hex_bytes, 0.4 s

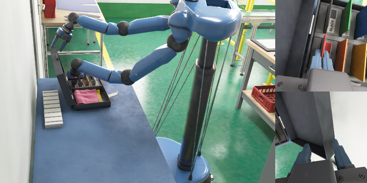R -459 845 1969, -49 86 -16, -82 -51 -27, 52. L -335 1041 1873, -18 84 51, 94 0 34, 6. Base. Camera 1102, 4 50 87, 100 -8 0

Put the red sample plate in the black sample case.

8008008008008008007367F880080A7FB809801C93800800800
